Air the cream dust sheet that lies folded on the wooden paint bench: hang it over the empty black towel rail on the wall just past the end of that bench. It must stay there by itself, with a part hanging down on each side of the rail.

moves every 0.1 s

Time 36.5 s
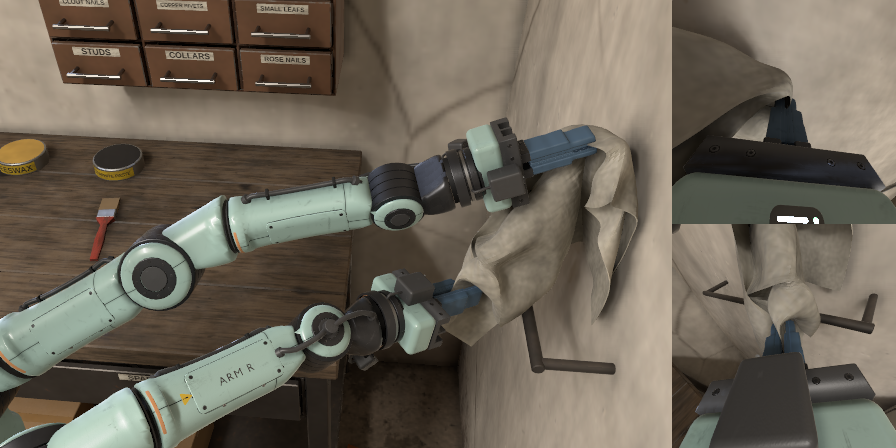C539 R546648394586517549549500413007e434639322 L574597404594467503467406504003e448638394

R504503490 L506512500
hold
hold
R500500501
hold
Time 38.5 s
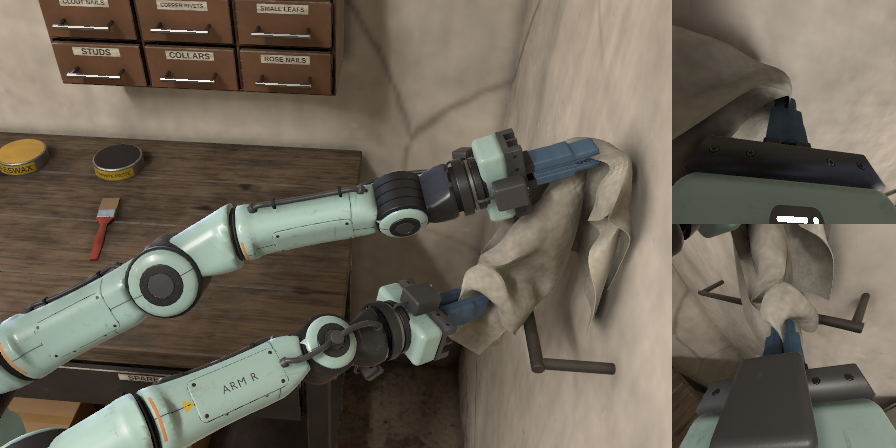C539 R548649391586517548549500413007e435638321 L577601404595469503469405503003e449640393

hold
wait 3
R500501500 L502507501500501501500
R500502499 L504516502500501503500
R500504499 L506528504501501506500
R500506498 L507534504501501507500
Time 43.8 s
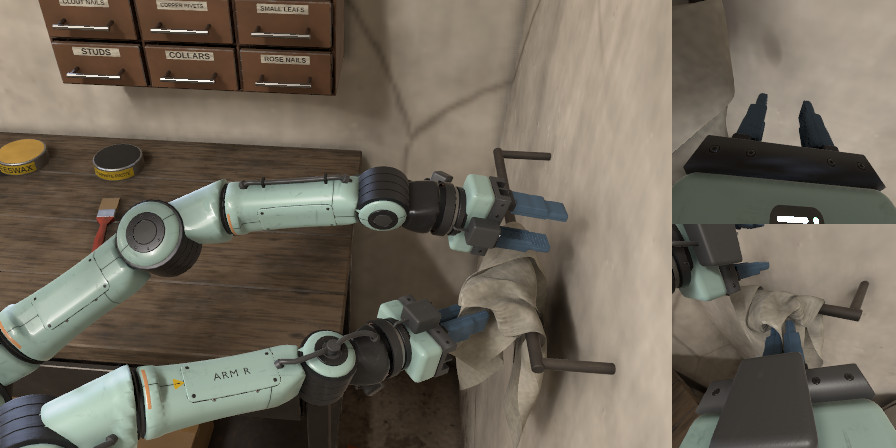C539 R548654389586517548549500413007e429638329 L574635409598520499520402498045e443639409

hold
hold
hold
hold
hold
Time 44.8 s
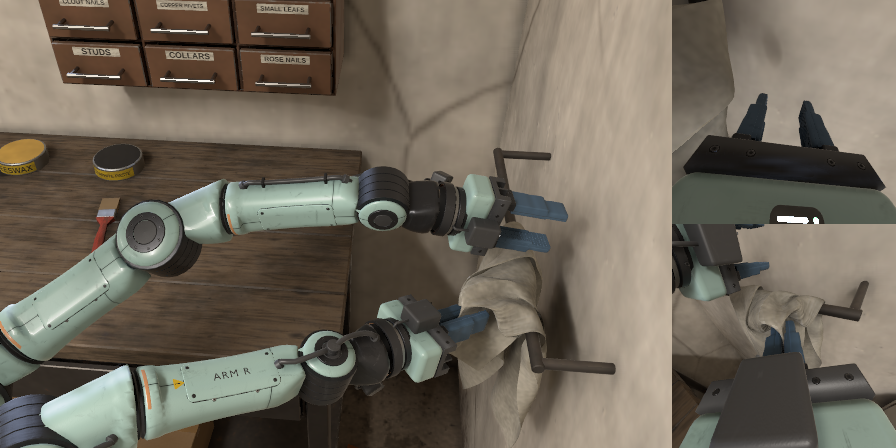C539 R548654389586517548549500413007e429638329 L574635409598520499520402498045e443639409

hold
hold
hold
hold
hold
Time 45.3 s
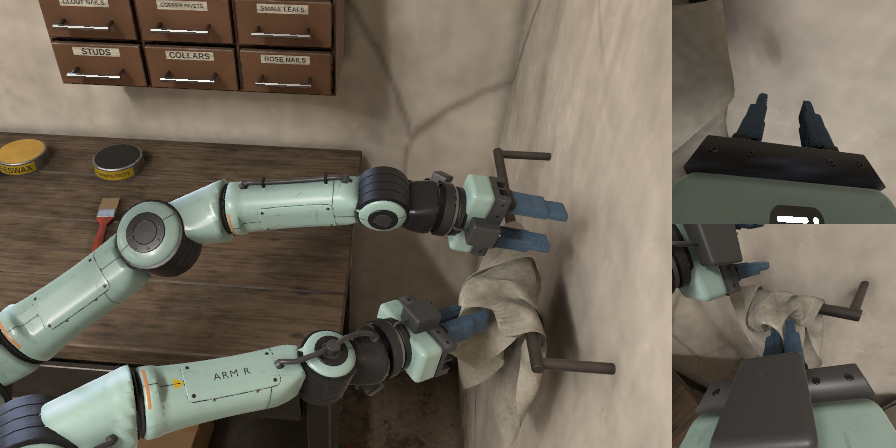C539 R548654389586517548549500413007e429638329 L574635409598520499520402498045e443639409

hold
hold
hold
hold
hold
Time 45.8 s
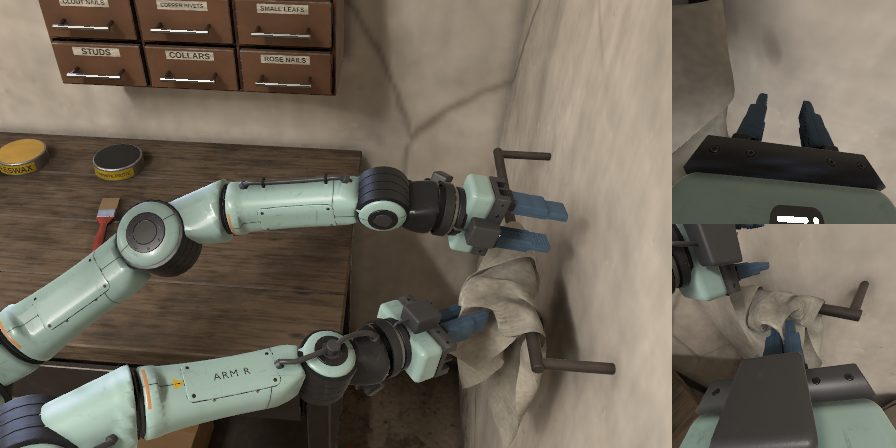C539 R548654389586517548549500413007e429638329 L574635409598520499520402498045e443639409

hold
hold
hold
hold
hold
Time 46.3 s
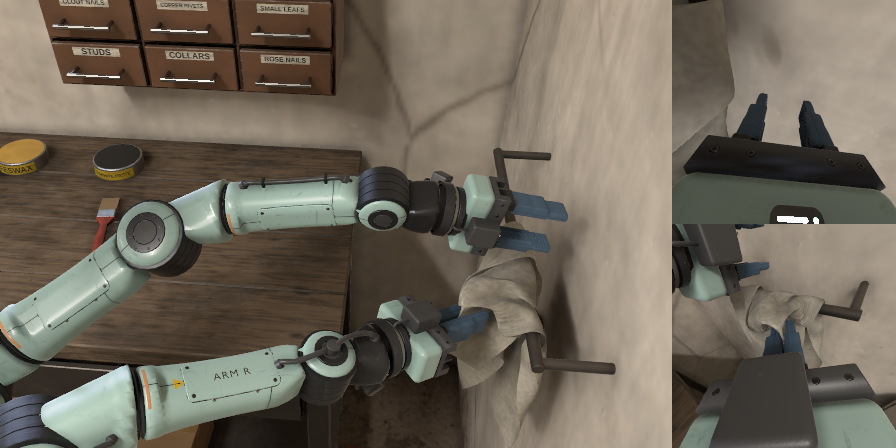C539 R548654389586517548549500413007e429638329 L574635409598520499520402498045e443639409

hold
hold
hold
hold
L490493503500500501500
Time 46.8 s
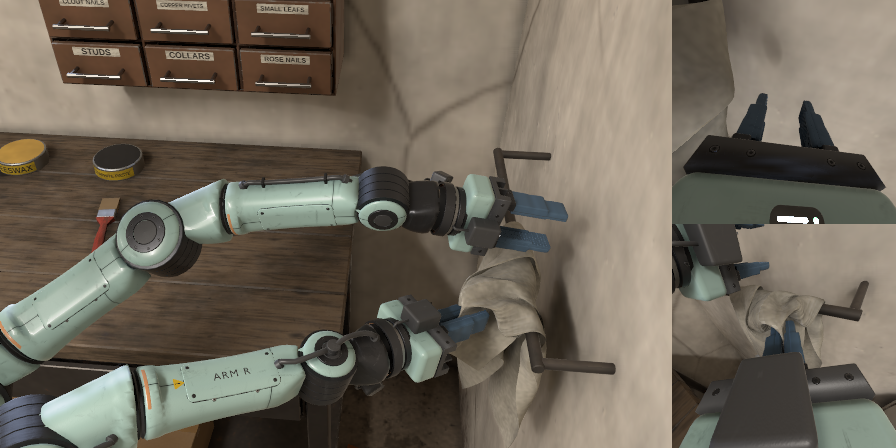C539 R548654389586517548549500413007e429638329 L574635409598521499520402498045e443639409

L478485506500500502503
L461477513501500503500
L449479519501500504514
L442486525501500505500
L440496529500499505513
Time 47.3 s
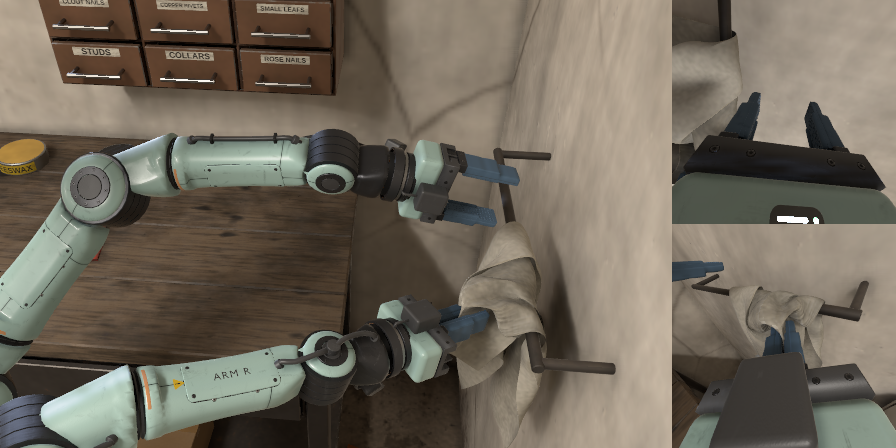C539 R548654389586517548549500413007e429638329 L554627417597525500525403497073e426625417

L441504531501499505500
L442507532501498505513
L447508530501499504500
L453507527500499504500e456484502
L458506524500499503507e462487500
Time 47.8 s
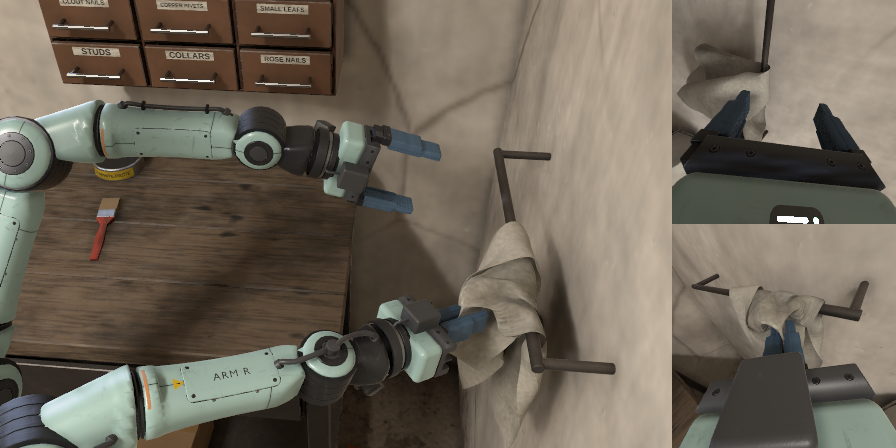C539 R548654389586517548549500413007e429638329 L530630431595532503532405497094e402614422

L463504521501499503500
L469503517501499502500
L481501511
L491500505500500501500
hold
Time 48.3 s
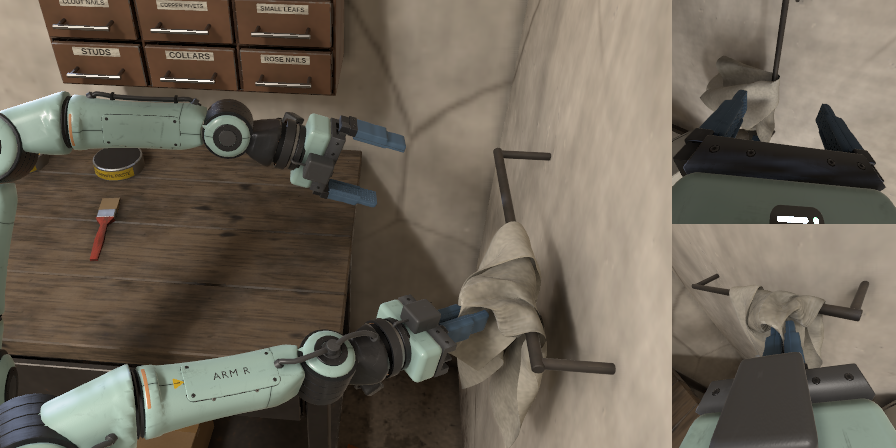C539 R548654389586517548549500413007e429638330 L520631436594534504534406497094e391611422

L500500500
L500500501
hold
hold
L500500501
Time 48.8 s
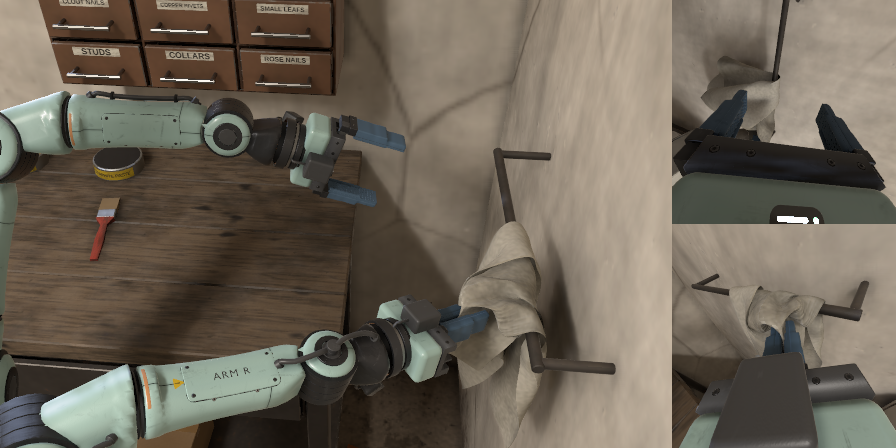C539 R548654389586517548549500413007e429638330 L520631436594534504534406497094e391611422

hold
hold
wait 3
R499508501
R499517502
R498529505
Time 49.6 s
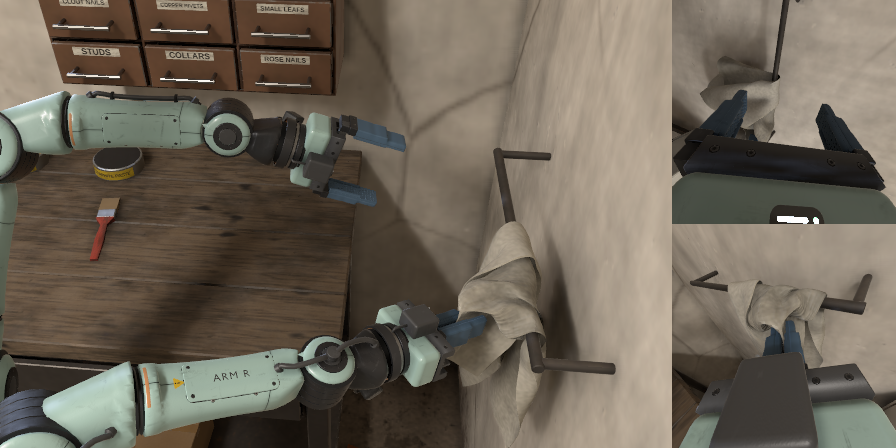C539 R548658389586518548549500413007e428639332 L520631436594534504534406497094e391611422

R498534505
R499538506
R501539505
R504539505
R506537504
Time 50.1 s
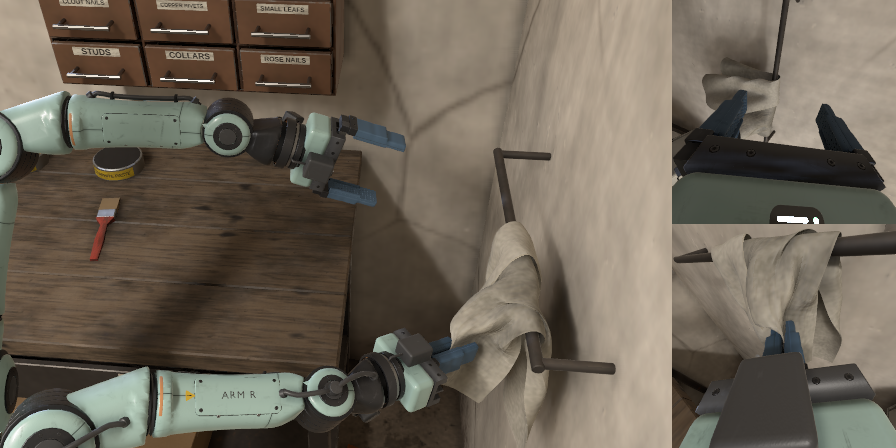C539 R548675392586517548549500413007e427649340 L520631436594534504534406497094e391611422

R508536504
R509535504e509534503
R510535503
R509534504
R508529503
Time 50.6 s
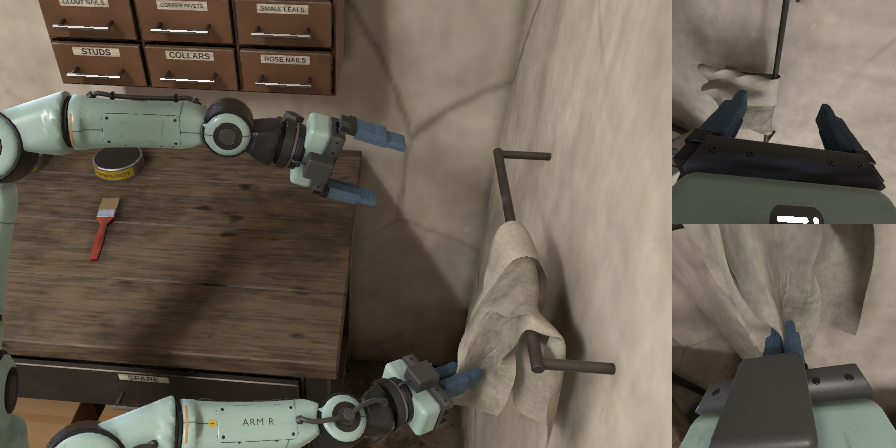C539 R552690393586517548549500413007e432663341 L520631436594534504534406497094e391611422

R506524502
R504514501
hold
hold
hold
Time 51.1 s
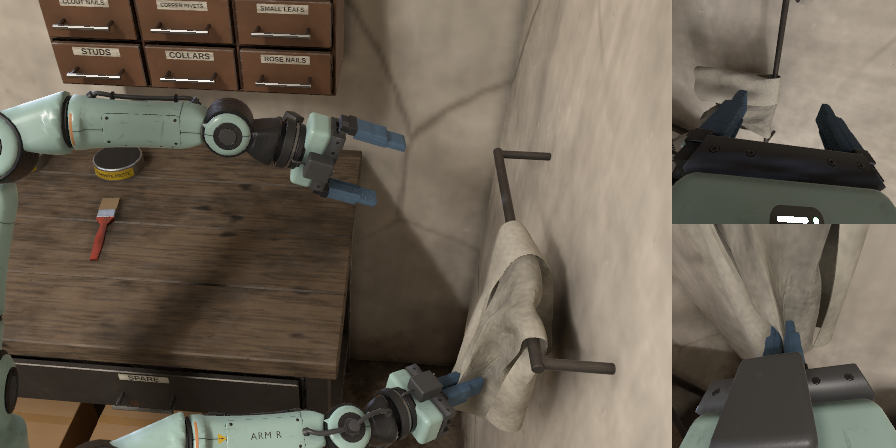C539 R553695394586517548549500413007e434670339 L520631436594534504534406497094e391611422

hold
hold
R501499500
hold
R501499499
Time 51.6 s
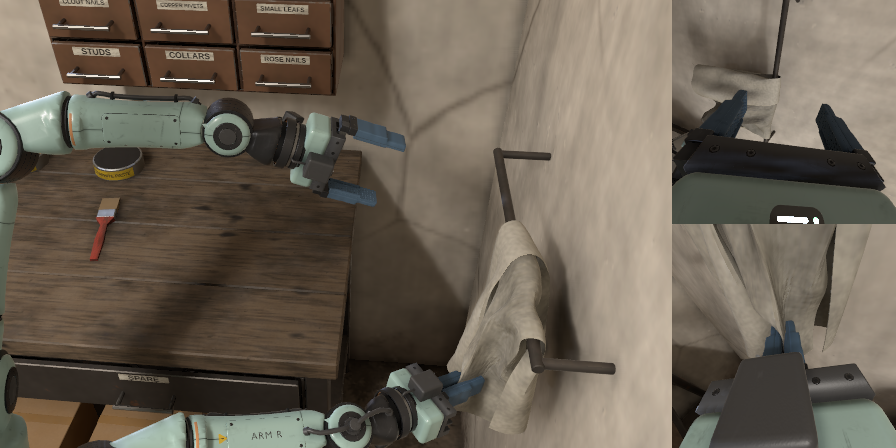C539 R553695394586517548549500413007e434670339 L520631436594534504534406497094e391611422

hold
hold
hold
hold
hold
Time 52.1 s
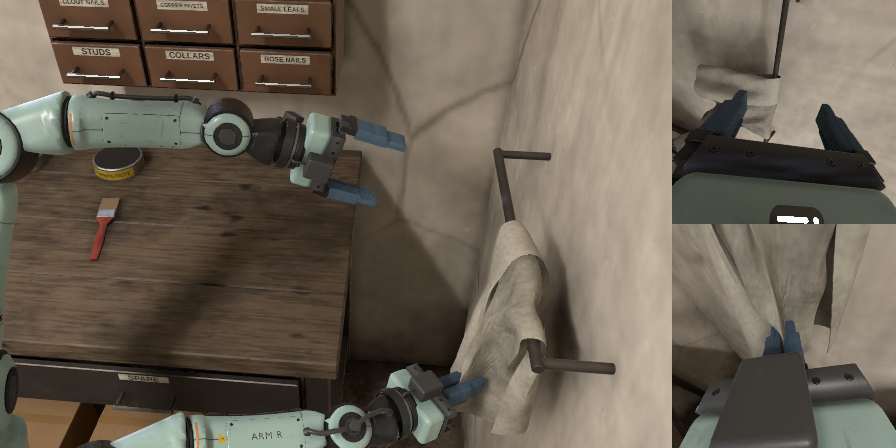C539 R554695393586517548549500413007e434670339 L520631436594534504534406497094e391611422

hold
hold
hold
hold
hold
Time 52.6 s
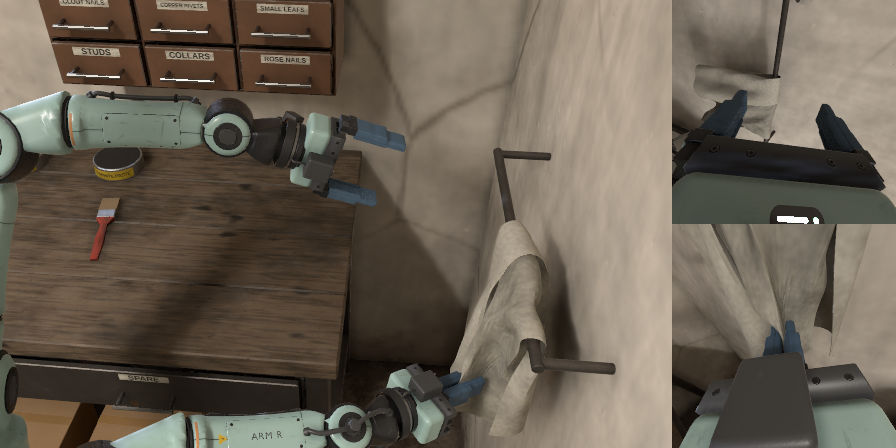C539 R554695393586517548549500413007e434670339 L520631436594534504534406497094e391611422

hold
hold
hold
hold
hold
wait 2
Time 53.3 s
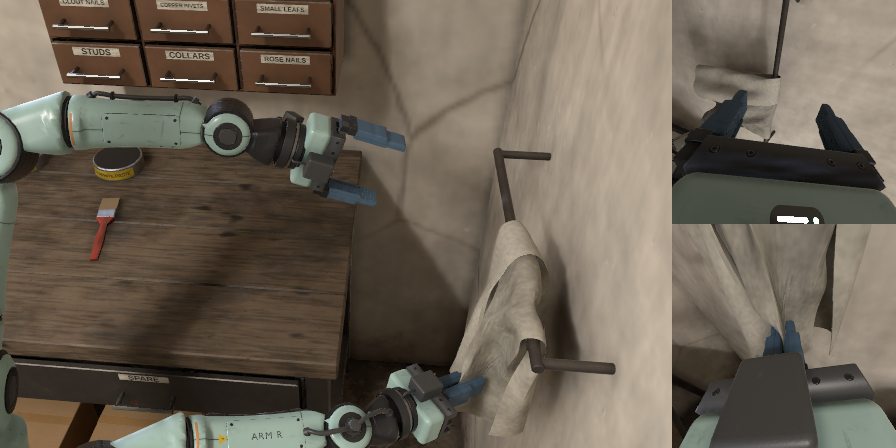C539 R554695393586517548549500413007e434670339 L520631436594534504534406497094e391611422

hold
R499500499500500500540
R497500499500500500540
R495499498500500500524
R492498496
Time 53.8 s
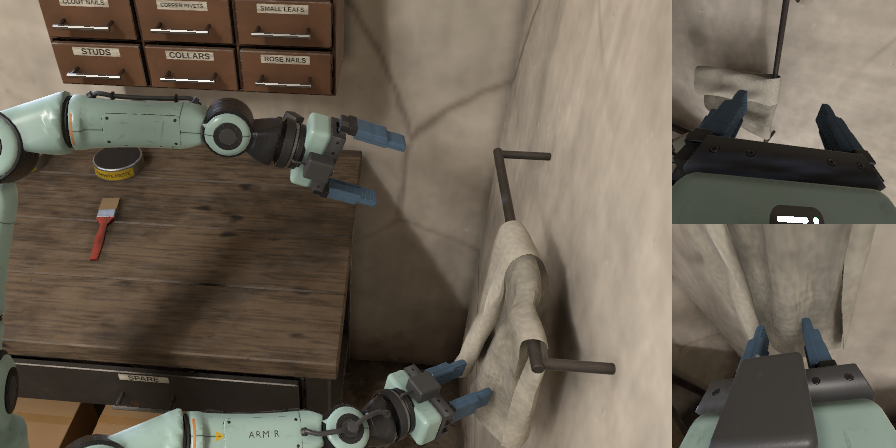C539 R552695393586517549549500413048e433669340 L520631436594534504534406497094e391611422

R484496491
R476495486
R469492482e465472526 L500500500
R466490480500500500519e465472523
R461486477
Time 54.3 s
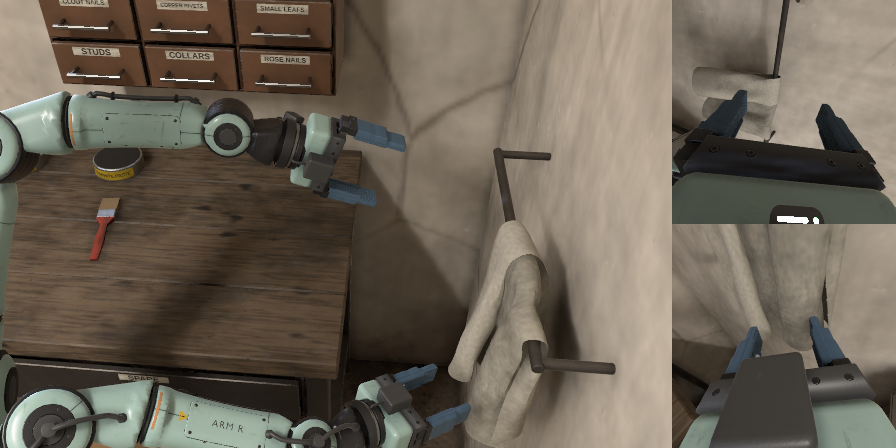C539 R540692386586517549549500413067e421658350 L520631437594534504534406497094e391611422

R456482475500500500517
R452479472
R452479473500500500510e459465508
R458481476
R468485482
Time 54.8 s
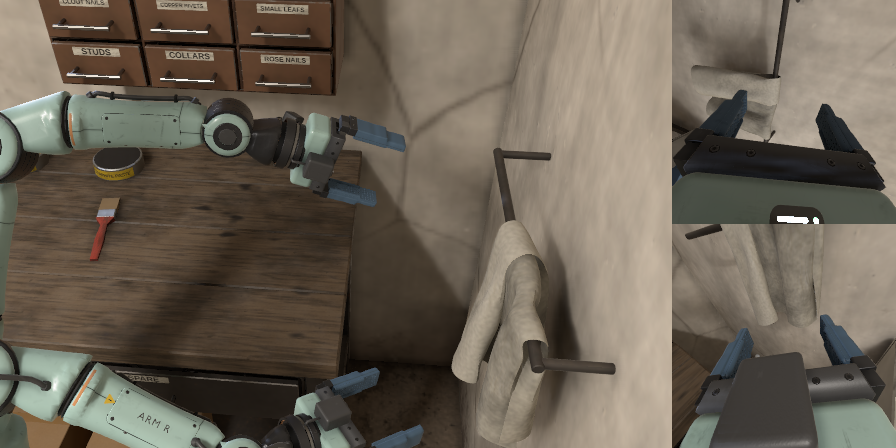C539 R520683375586517549549500413094e404642355 L520631436594534504534406497094e391611422

R482491489
hold
hold
hold
hold
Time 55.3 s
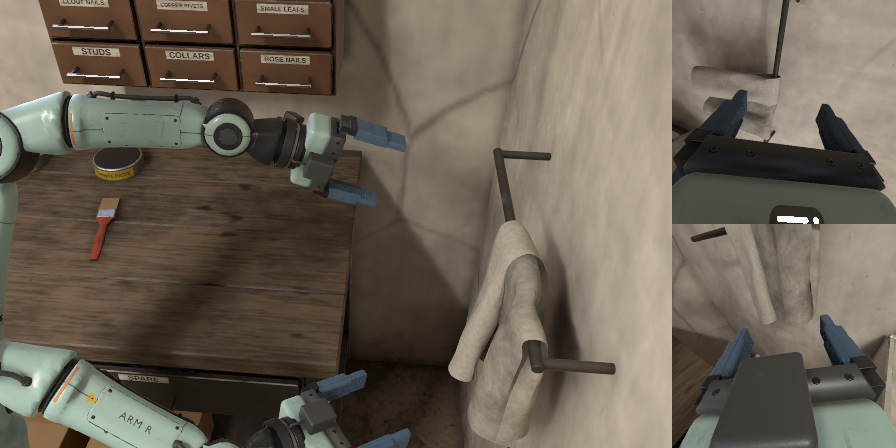C539 R517681373586517549549500413094e400638355 L520631436594534504534406497094e391611422

hold
R500500500
hold
hold
hold
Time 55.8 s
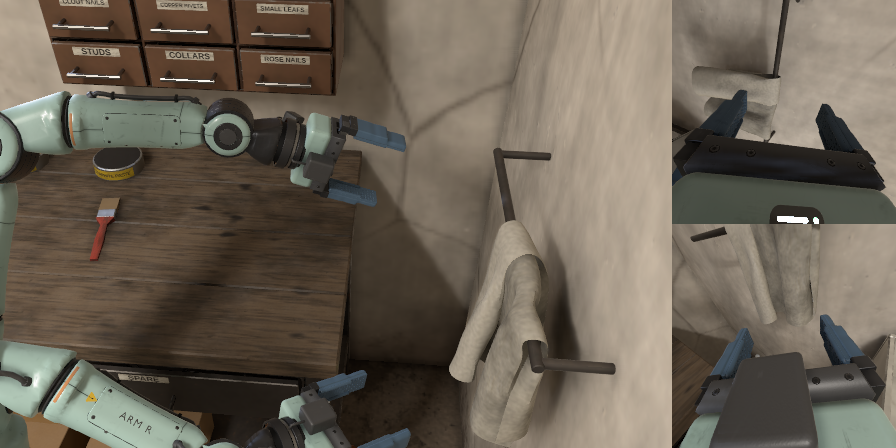C539 R517681373586517549549500413094e400639355 L520631436594534504534406497094e391611422

hold
hold
hold
hold
hold
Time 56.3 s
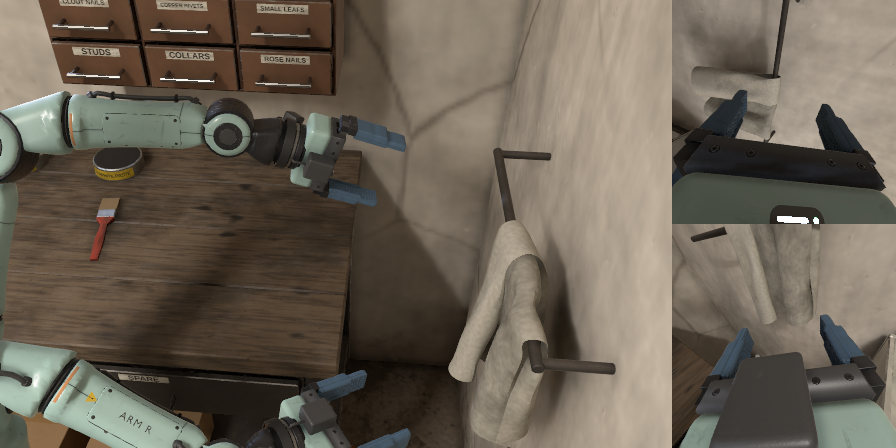C539 R517681373586517549549500413094e400638355 L520631436594534504534406497094e391611422

hold
hold
hold
hold
hold
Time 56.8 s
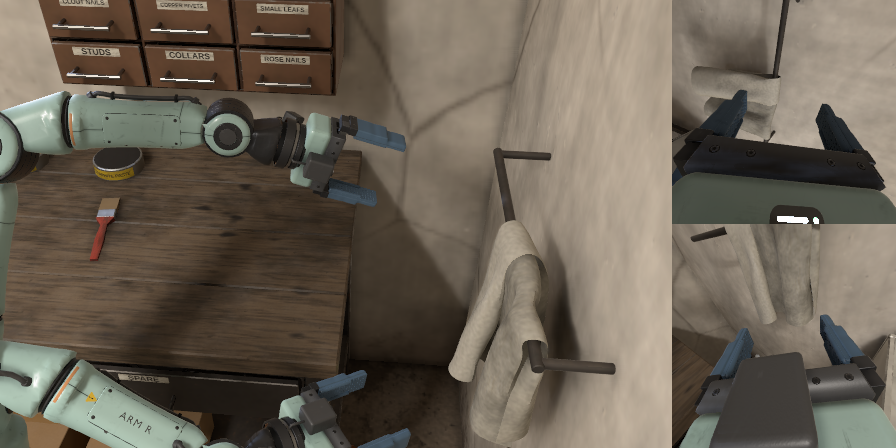C539 R517681373586517549549500413094e400638355 L520631436594534504534406497094e391611422

done
